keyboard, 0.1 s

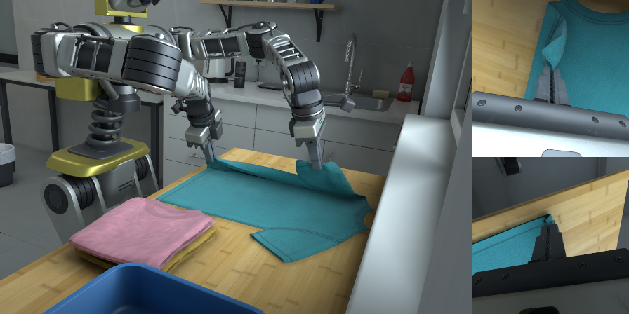R -47 340 1034, 18 89 41, 37 -45 81, 4. L 207 294 884, 30 94 14, -34 24 -91, 3. Base. Camera 386, 2 31 95, 100 -6 0

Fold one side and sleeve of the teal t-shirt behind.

R> a1 f1 s3 i1 l1 x4 L> a4 f6 s8 l1 x3
